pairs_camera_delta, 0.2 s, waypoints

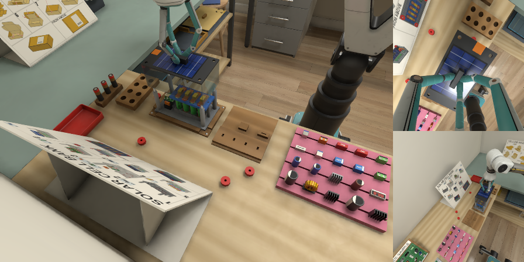R -43 -196 628, 7 61 79, 48 -71 51, 8, tips 0 -15 198, 5 6 196, -4 6 197. Base. Camera 1409, -7 -60 -79

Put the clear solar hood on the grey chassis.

position x=+2 y=+8 z=+13 rotation rx=-1.8 ry=+0.0 rz=+0.2 grip=-3 thumb thumb_x=+0 thumb_y=+20 thumb_z=-7 index index_x=-14 index_y=-11 index_z=-8 middle middle_x=+14 middle_y=-12 middle_z=-8 | base forward=+0 left=+0 turn_left=+0.0
